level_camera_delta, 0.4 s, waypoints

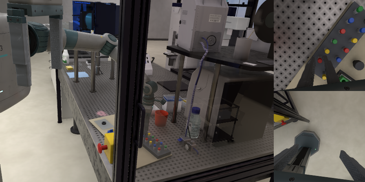R -197 151 505, 0 100 0, -14 0 -99, 128. L 101 677 1219, 0 100 0, -19 0 -98, 25. Base. Camera 1597, 2 34 94, 100 -7 0

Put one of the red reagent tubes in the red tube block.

R500500500 L498500498500500500475 B500500500
